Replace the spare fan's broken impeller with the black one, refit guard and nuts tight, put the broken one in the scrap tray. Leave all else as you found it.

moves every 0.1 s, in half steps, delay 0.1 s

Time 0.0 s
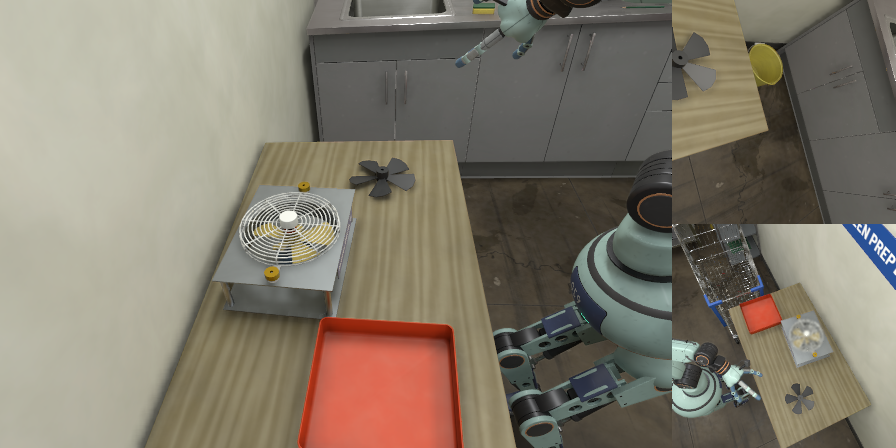C541 R571584489465560572571467562142t500418647i571541647m429541647e664548394

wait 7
B502503496
B507510486
B514518473
B519523464
B521525462
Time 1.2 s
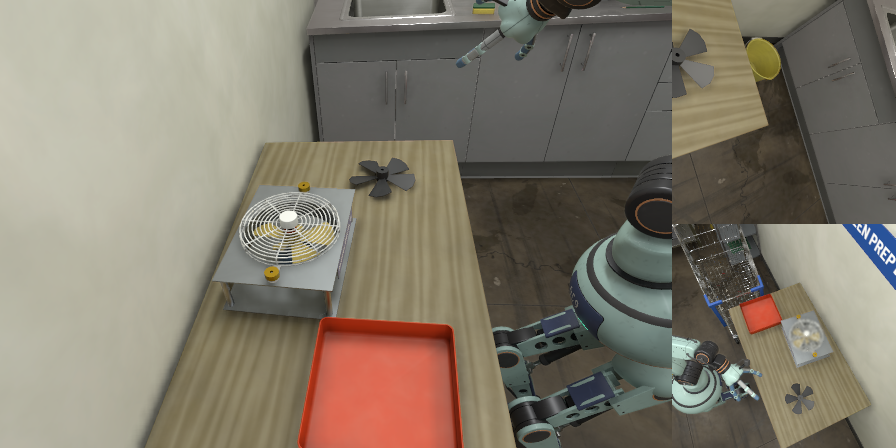C541 R571584487469561573574467558142t500418647i571541647m429541647e660548388

B518523466
B512515477
B505506491
hold
hold
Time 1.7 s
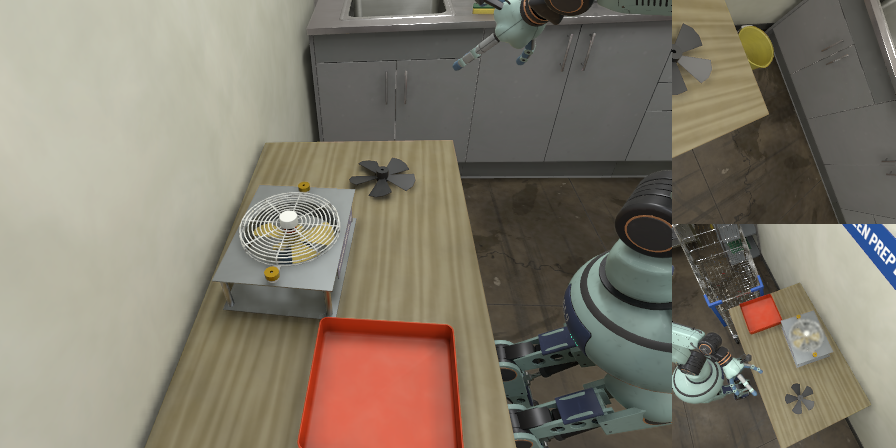C541 R571584484476560576579467551142t500418647i571541647m429541647e650548376

hold
hold
hold
hold
R492502494498496502500t500512500i490494500m510494500
R479506483496492504500
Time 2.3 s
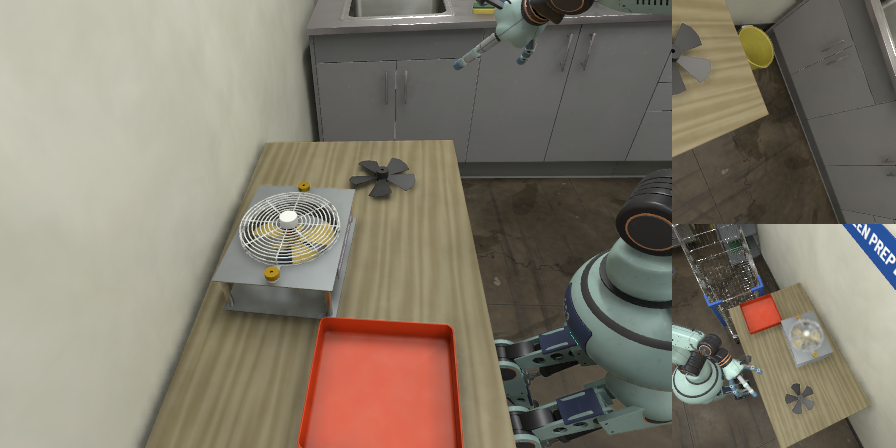C541 R571584484476560576579467552142t500418647i571541647m429541647e650548376

R462514468490486505500t500510499i491495499m509495499
R446520455486480505500t500507499i491495499m509495499
R433522445486474505500t500506500i490495500m510495500
R423524436484468505500t500505500i490494500m510494500
R421526430486464503500t500506500i489494500m511494500
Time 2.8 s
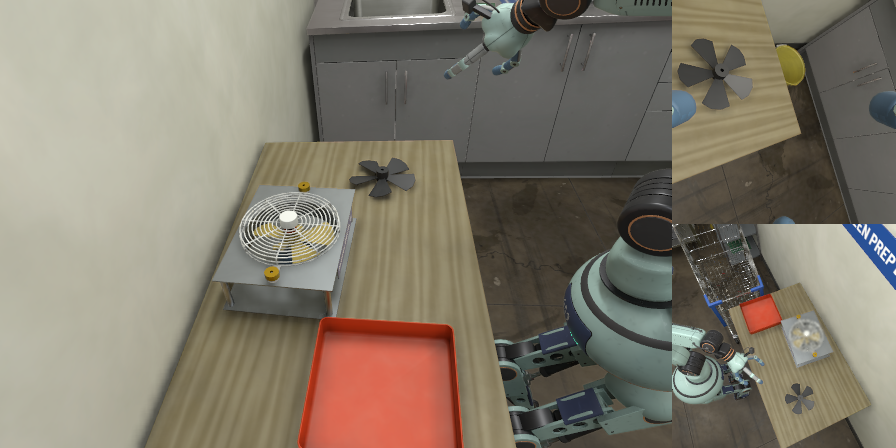C541 R557589472460566564570476568109t500435647i553531647m447531647e652547382

R424526426488464499500t500507500i490494500m510494500
R426524426490462497500t500508500i490494500m510494500
R424524424492462498500t500509500i490494500m510494500
R424524422496460496500t500509500i490494500m510494500
R426524420500458494500t500509500i490494500m510494500
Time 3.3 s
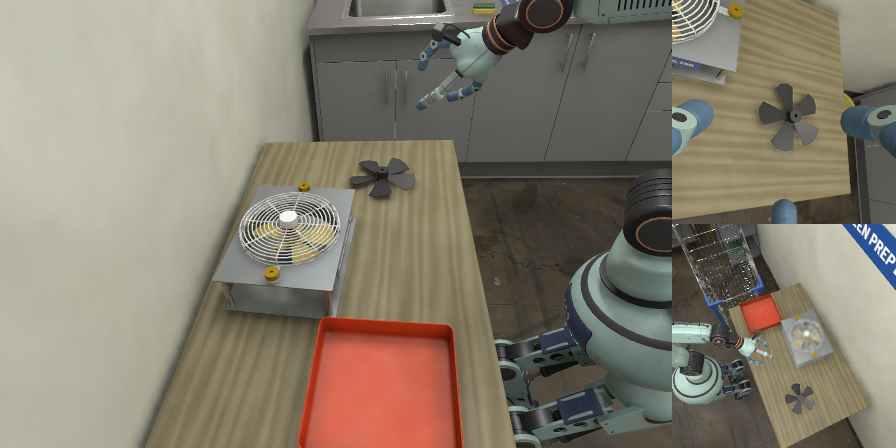C541 R537595454445571543546482587081t500446647i539523647m461523647e651545391

R428524418502458492500t500511500i490494500m510494500
R430524418504458492500t500512500i495497500m504497500
R430526416508458492500t500512500i496498500m504498500
R430528418508458492500t500502500
R428530422508460492500t500508497i486492495m514492495
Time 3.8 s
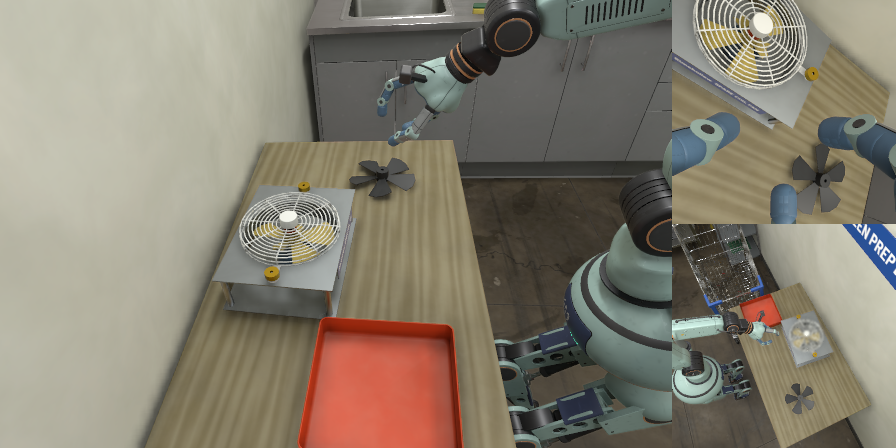C541 R517602432438575524508476597052t500463647i528516647m472516647e641543401

R424532424508462492500t500505500i499500500m501500500
R419538430508466490500t500511497i489493495m511493495
R419542438506470490500t500501501i506503502m494503502
R417548444505474488500i506503502
R414554450503476486500t500497502
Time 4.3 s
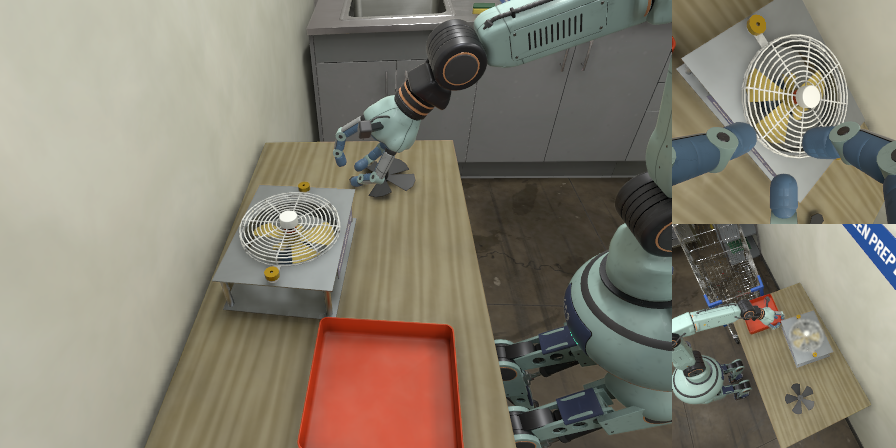C541 R494613411441580509472470591035t500471645i521512645m479512645e614545405

R414560454503476484500
R420562456505478482500
R430560460503480482500
R442556465503482482500
R459540478503486488500
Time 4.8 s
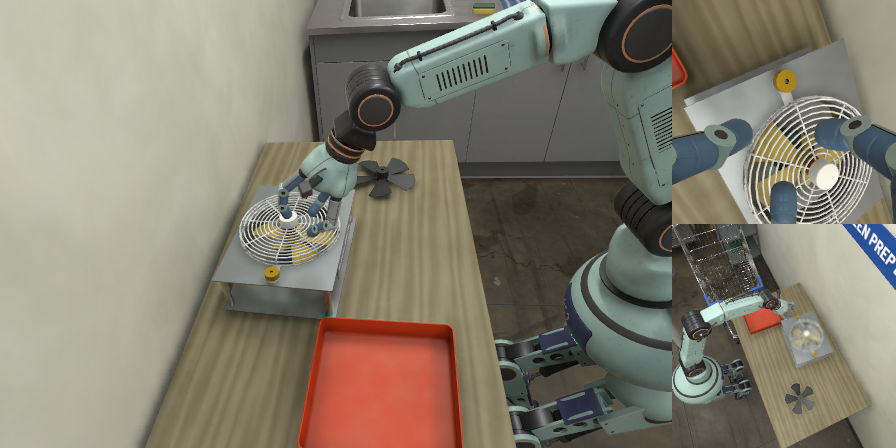C541 R475628399453588501451473583045t500469647i526515647m474515646e590555403

R477526485500490492500
R492510494
R498504498
hold
hold
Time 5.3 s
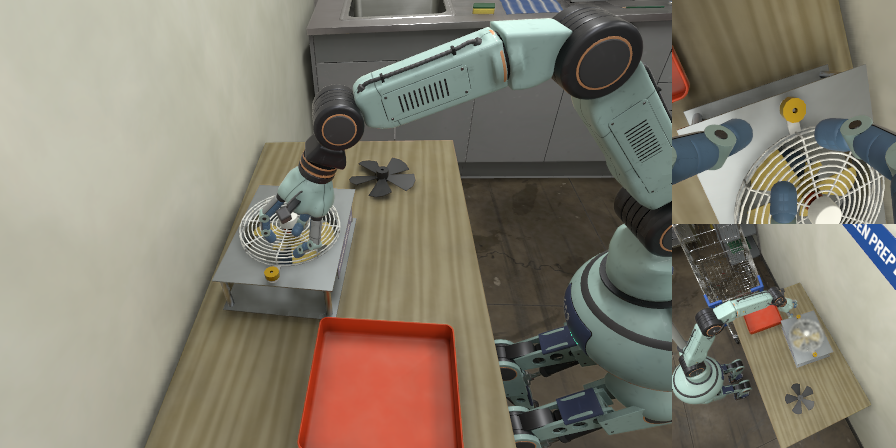C541 R469635396459591498444476579045t500469647i526515647m474515646e580561402

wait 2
Re498494500
R500502500e496486500
Re496482500
Re494480500
Re494476500
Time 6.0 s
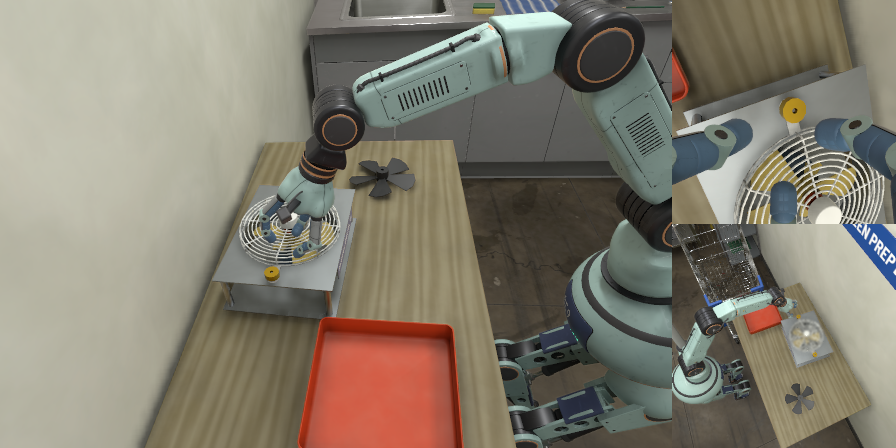C541 R469635396459591498444476579045t500469647i526515647m474515646e580559402

Re492472500
Re490468499
Re490466499
Re488466499
Re488466499
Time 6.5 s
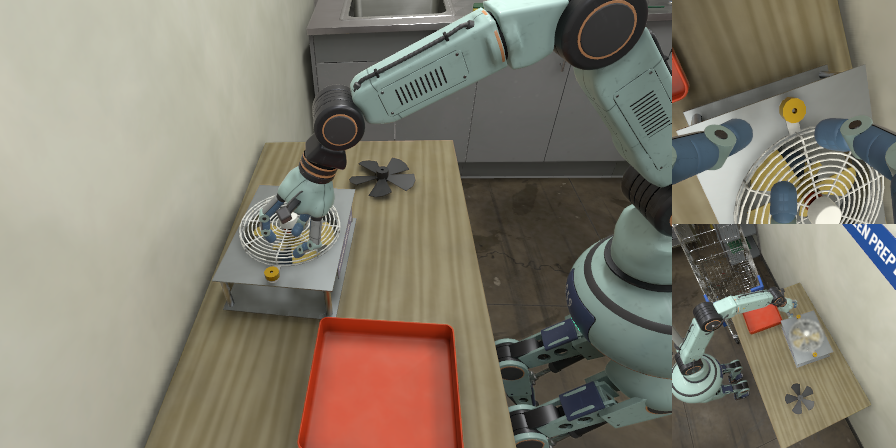C541 R469635396459591498444476579045t500469647i526515647m474515646e577549402

Re486464499
Re484462499
Re482462499
Re482462499
Re482466497
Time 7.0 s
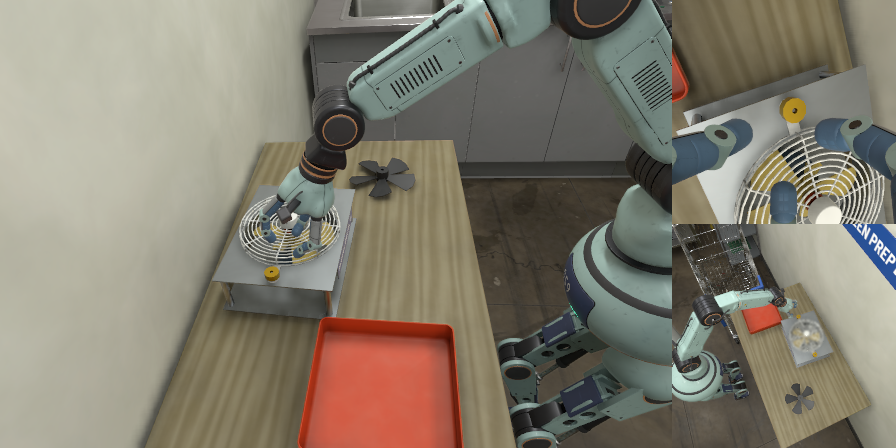C541 R469635396459591498444476579045t500469647i526515647m474515646e574541402

Re484470497
R500498500e486474499
Re490480499
Re492484500
R502498500
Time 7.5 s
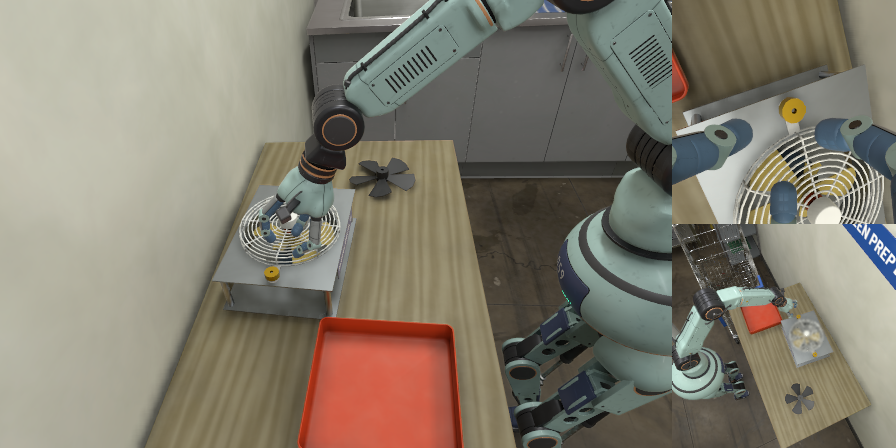C541 R469635396459591498444476579045t500469647i526515647m474515646e570533401

hold
hold
hold
hold
hold
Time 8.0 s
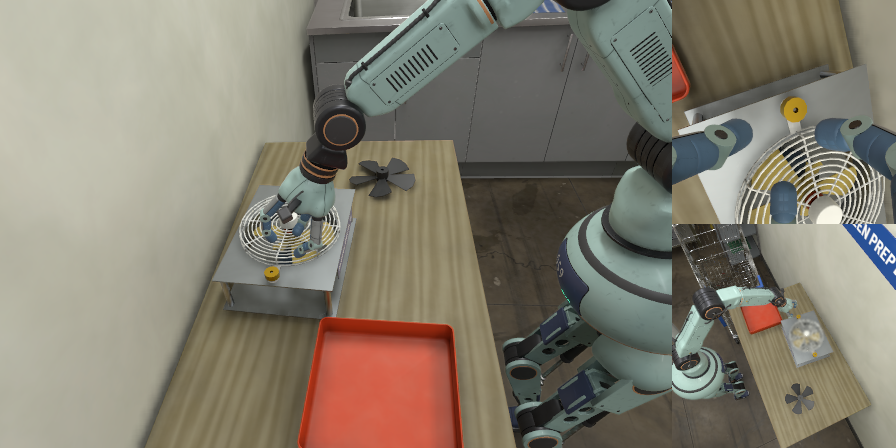C541 R469635396459591498444476579045t500469647i526515647m474515646e569532401

R496502502496510498500t500507500i494497500m506497500
R494504502492522496500t500512500i490494500m510494500
R488508503485542489500t500512500i489494500m510494500
R482510505477562485500t500505499i493496498m506497498
R476516507473582483500t500516493i480489489m520489489
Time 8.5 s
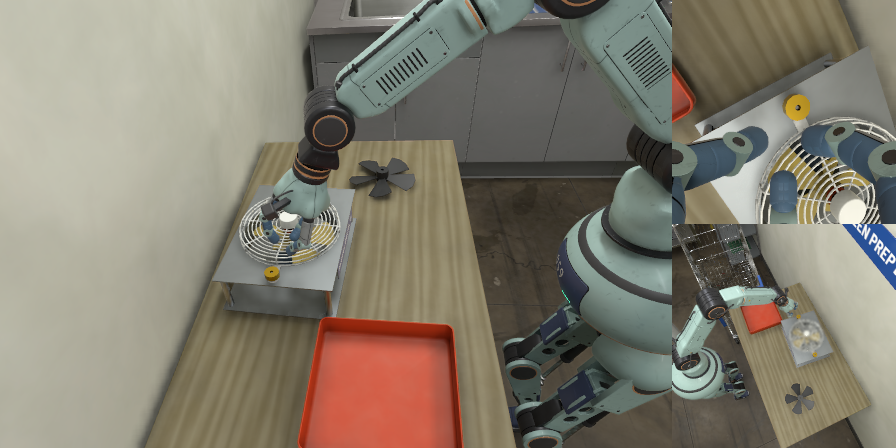C541 R467636396464593499463487592023t500481647i517510647m483510647e567534401

R472518509471594481500t500506498i493496497m507496497
R472520509473600479500t500513494i485491491m515491491
R472520507477602477500t500497502i503502503m497502503
R472520507483604477500t500492504i508505505m492505505
R472520509487604479500
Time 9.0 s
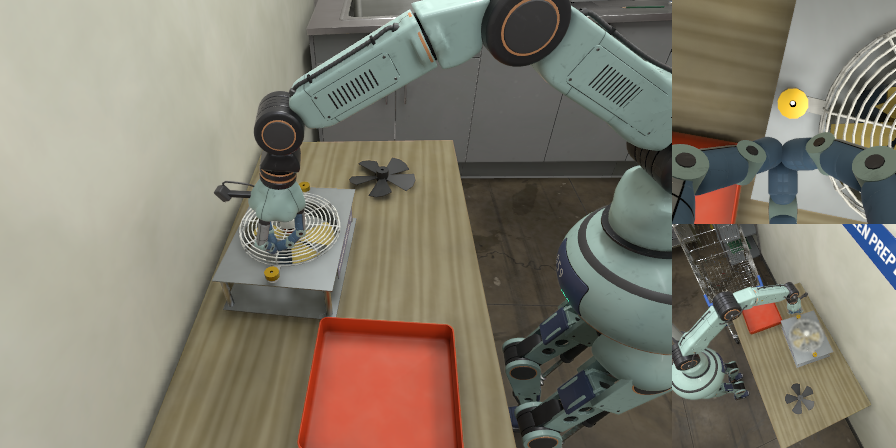C541 R461642399484599500550509586002t500489644i507504643m492504642e555548402

R474520507491598482500
R478520507495588484500
R484522505499566488500
R488522503500540492500
R494522502500520496500
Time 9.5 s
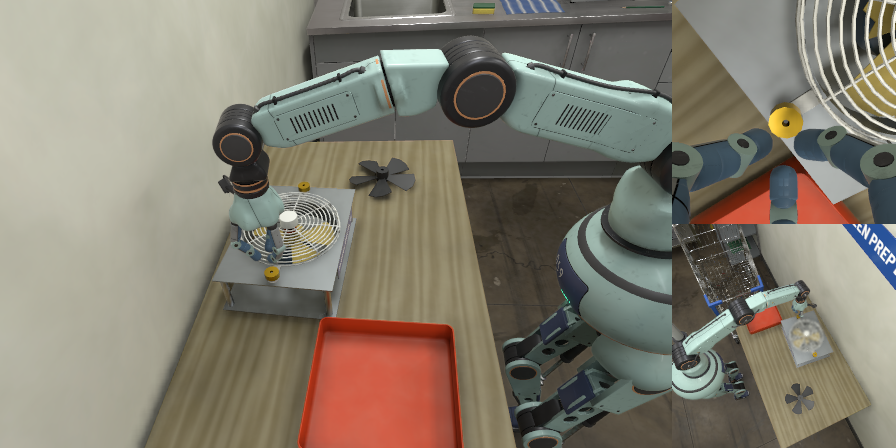C541 R455648401500600501597500523017t500483647i514508646m486508646e542572402

R498522500
R500514500
hold
hold
hold
hold
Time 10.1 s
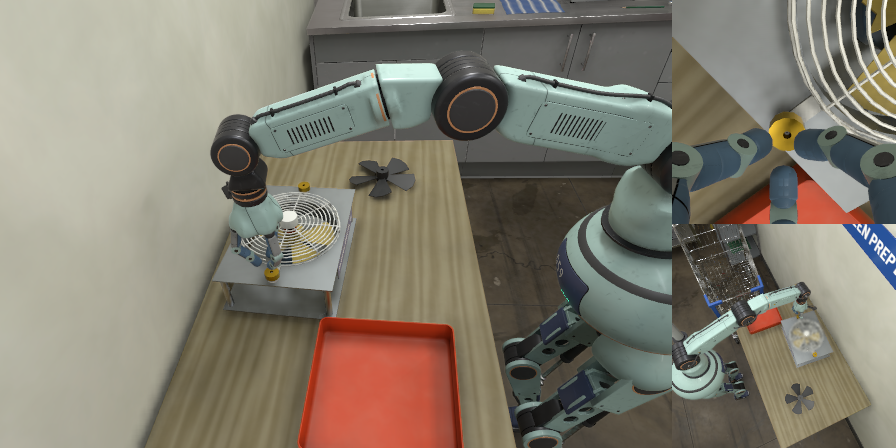C541 R455652401500600501598500520017t500483647i514508646m486508646e541574402

R500508500
R502516500
R504520500500500502500
R504520500
R502524500
R500528500498496500500
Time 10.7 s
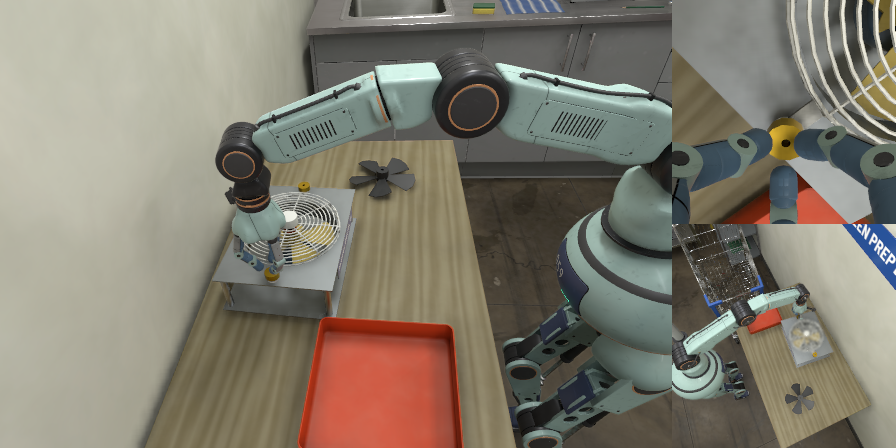C541 R456656401499600501598500520017t500483647i514508646m486508646e541574402

R498518500498472500500
R500512502500442500500
R498512502502416500500m499501502
R498512502502398500500i500501501
R498512502500390500500i501501501m499502503
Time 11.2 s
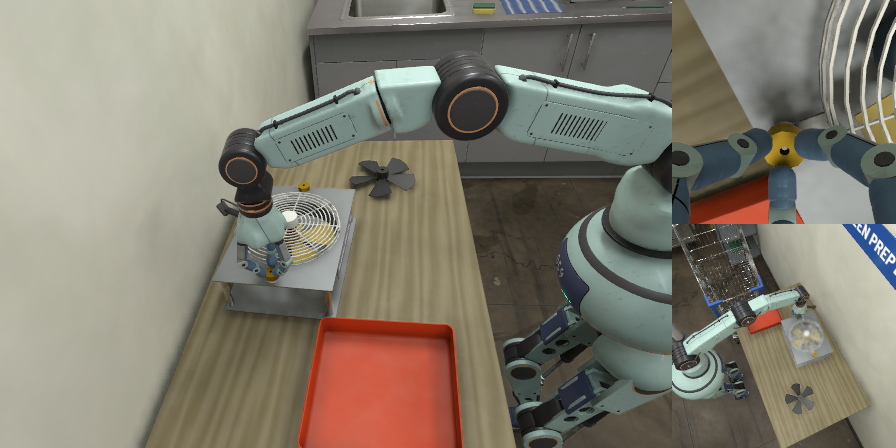C541 R456658400499600500583500556017t500483647i514508646m486507645e541575402

R498510502500388500500m499503503
R498510502500388500500
R496508502500388500500m498505503
R496508502500388502500m498506504
R498506500500390502500
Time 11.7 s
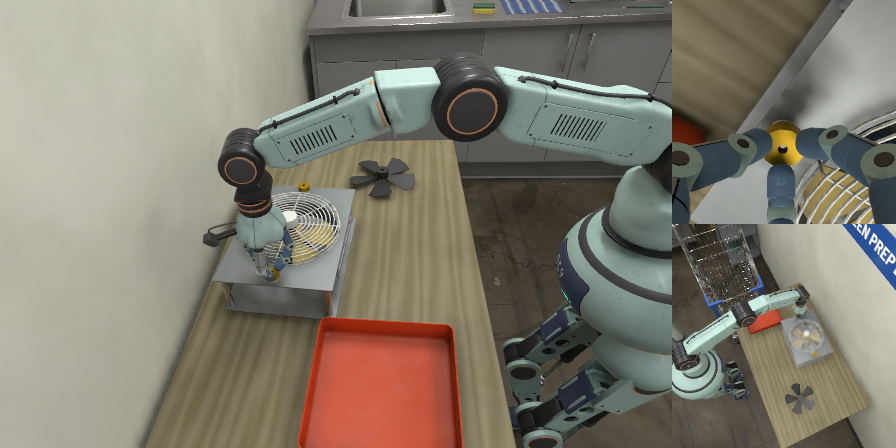C541 R456658401500600500484500599017t500483647i515509647m486506645e541575402

R498506500500388500500m497507504
R498506500500388500500
R498506502500388500500m496508504
R498506502500388500500m495508504
R498506502500390500500m494509504
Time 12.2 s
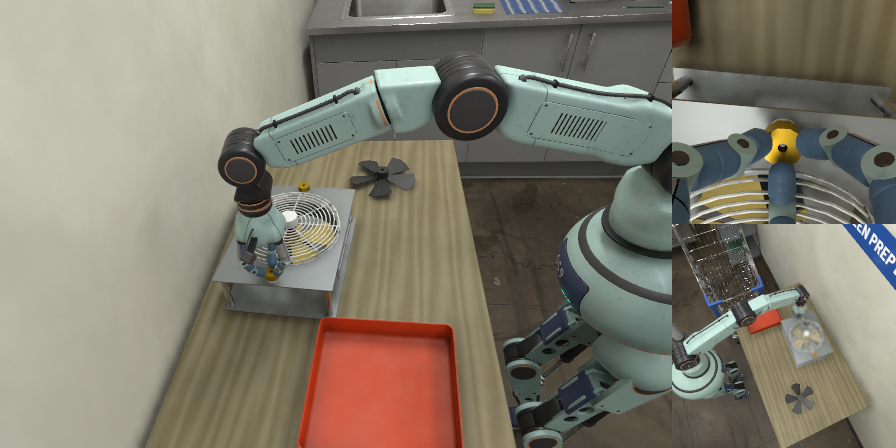C541 R456658401500600500407500536016t500483647i515509647m488506646e541575402

R498506500500388500500
R498506500500388500500m492510504
R496506500500388500500
R498506500500388500500m491510504
R498508500500388500500m490509503
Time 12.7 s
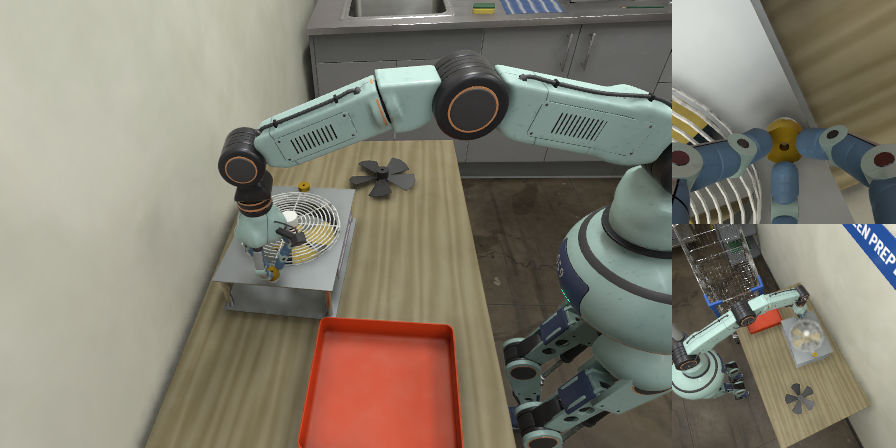C541 R456657401499600500421500439016t500483647i515509647m489508646e541574402

R498508500500386500500m489508503
R500504502500388500500i500499500m498499500
R500504502502388500500m504494498
R500504502502390500500
R500504502502388500500m504496498
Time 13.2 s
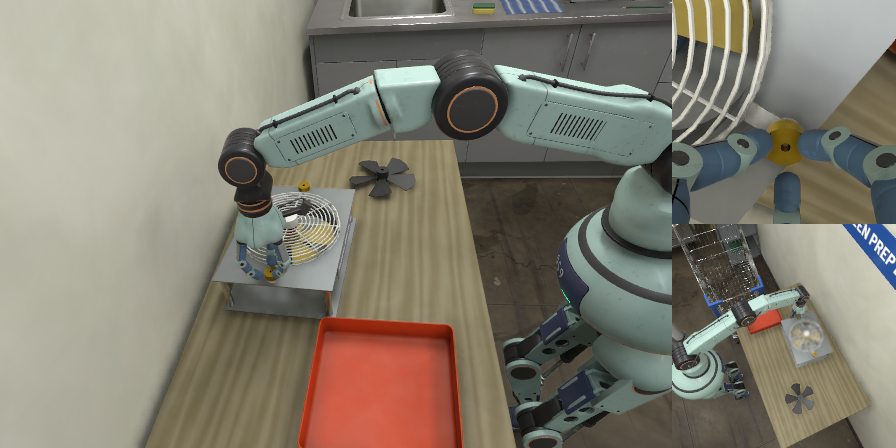C541 R456658400499600500503500400023t500483647i515510647m481513649e541575402

R498504502500388500500i500497500
R498504502500388500500i501496500
R498504502500392500500
R498504502502406502500
R498502502500426502500i502495500
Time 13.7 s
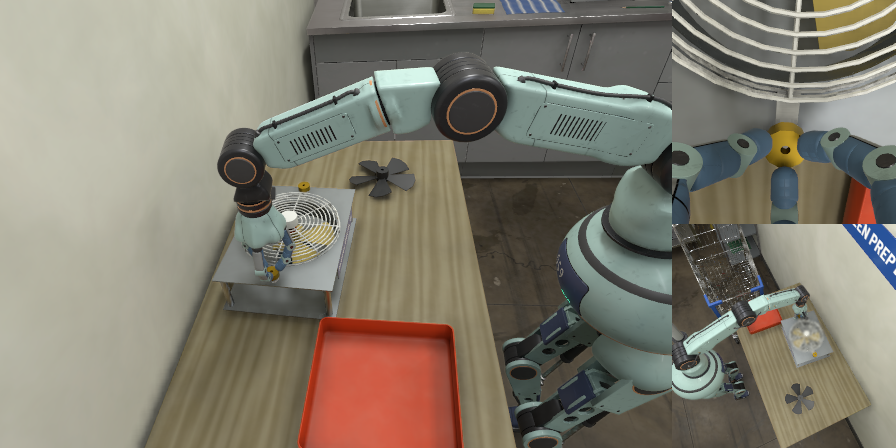C541 R456658400500600500588500452019t500483647i514510646m484509647e541575402

R498494502500458500500m502498499
R498486502
R498486500i500500501
Ri499502500
Ri499503500m500500501
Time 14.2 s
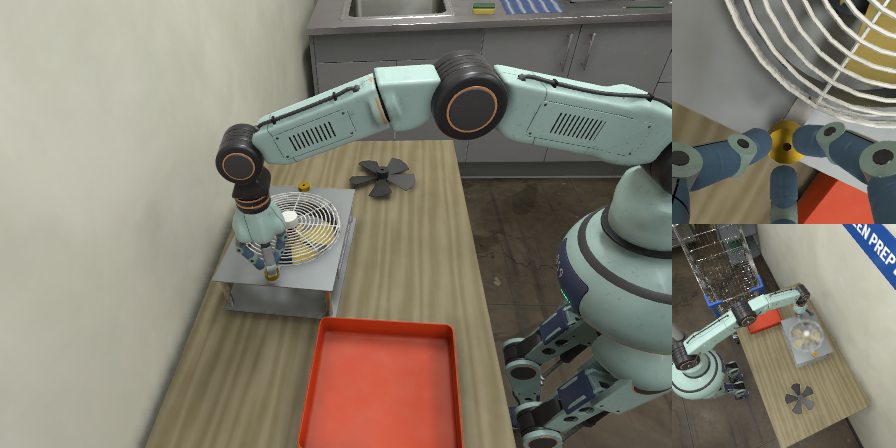C541 R456656401500600500599500484018t500483647i516506647m486508646e541574402

hold
R500500500500504500500t500501500i499500500m501500500
R500498500500528500500t500505498i493496497m506497497
R500498500500556500500t500501500i499500500m502499500
R500496500500584500500t500501500m499500500
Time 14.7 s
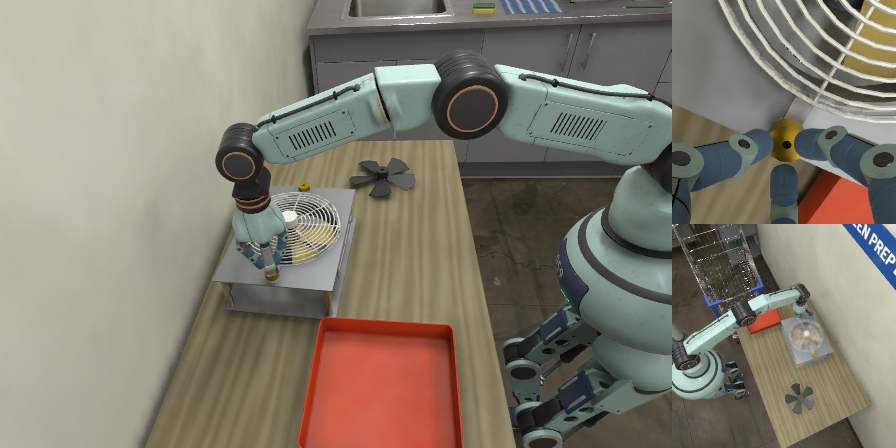C541 R456655401500600500597500476014t500484646i513507646m487507646e541574402

R500496500500602500500t500499501i502501501m498501501
R500498500500608500500
R500500500500608500500
R500500500500610500500
R502500500500612500500
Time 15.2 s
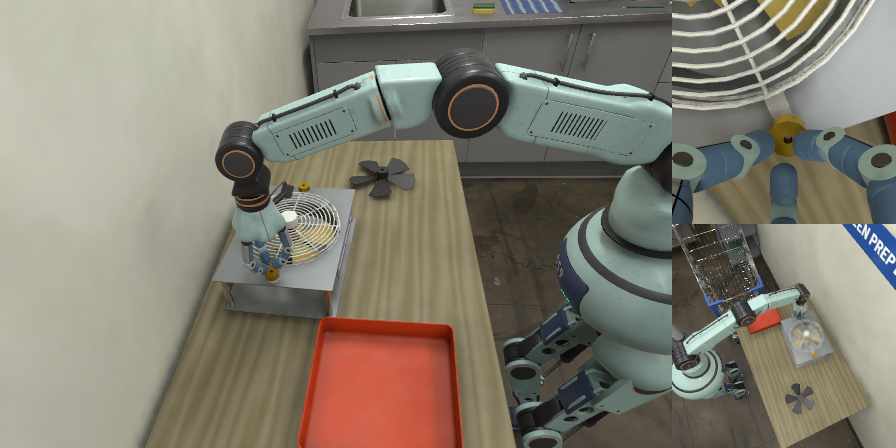C541 R456655401500600500540500408014t500485647i513507646m487507646e541574402

R502502500498610500500
R500500500498610500500
R498500500500610500500
R500500500500612500500
R500500500500610500500
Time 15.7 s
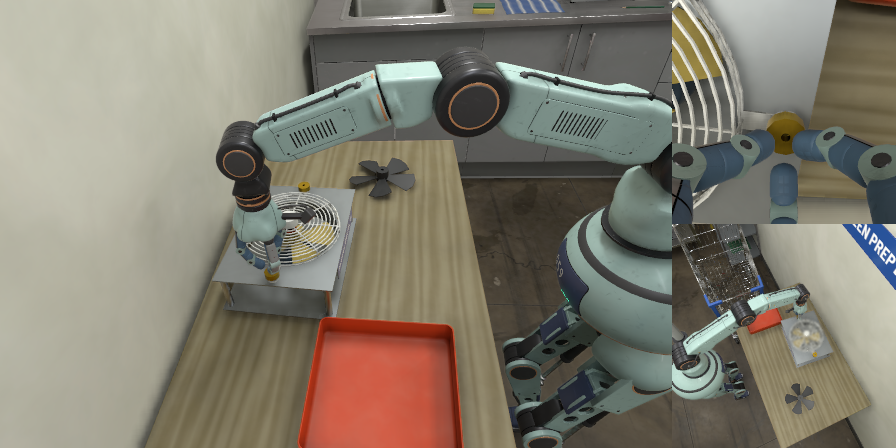C541 R456655401499600500441500420014t500485647i513507646m487507646e541573402

R500500500498610500500
R500500500498610500500
R500500500500610500500
R500500500500610500500
R500500500500610500500
